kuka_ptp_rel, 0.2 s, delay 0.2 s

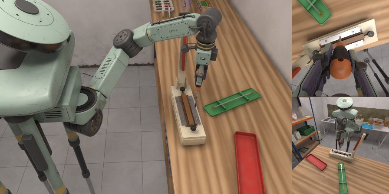R joints -64 112 64 87 -113 -115 -15, 683 136 249, 0 0 -100, -31 -95 0, 31. Torso joints 603. Base. Camera 443 -657 889, 2 73 -68, 100 -4 -1

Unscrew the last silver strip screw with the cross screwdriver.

PTP_REL {A1 -0.87, A2 0.12, A3 0.45, A4 -0.43, A5 0.23, A6 0.18, A7 24.81}
GRIP(21.6)
